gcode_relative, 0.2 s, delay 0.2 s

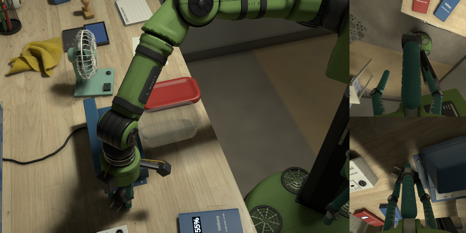R 551 -438 930, 7 -3 -100, -51 -86 -1, 43. L 477 -1 1160, 0 0 -100, 0 -100 0, 102. Camera 887 -85 1761, -55 -34 -76, -50 87 -2

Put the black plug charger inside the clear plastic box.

T1 G91 G1 X-2.1 Y-0.1 Z17.7 A0.0 B0.0 C0.0 S33.5
